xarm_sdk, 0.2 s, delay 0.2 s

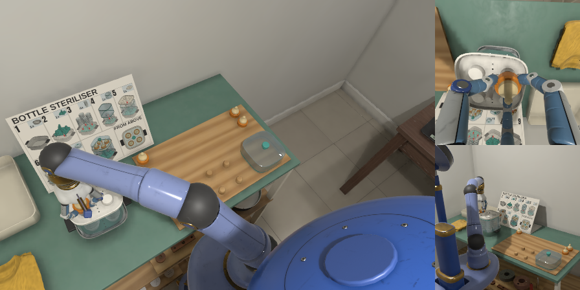R 455 352 214, 0 0 -100, 47 88 0, 39, tips 0 -27 146, 24 14 146, -24 14 146. Base. Camera 4 348 1111, 38 -42 -82, -57 -81 14
arm.set_servo_cartesian([455.5, 352.3, 213.6, 179.8, 0.0, 151.7])
arm.set_gripper_position(234)
arm.move_thumb(0.0, -26.6, 145.5)
arm.move_index(24.2, 14.3, 145.6)
arm.move_middle(-24.4, 13.9, 145.7)
base.move(0.0, 0.0, 0.0)

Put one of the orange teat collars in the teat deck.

arm.set_servo_cartesian([454.9, 351.7, 208.8, 179.7, 0.0, 151.7])
arm.set_gripper_position(148)
arm.move_thumb(0.0, -1.8, 133.7)
arm.move_index(-6.7, -5.7, 125.6)
arm.move_middle(7.7, -4.1, 125.7)
base.move(0.1, 0.2, 0.0)
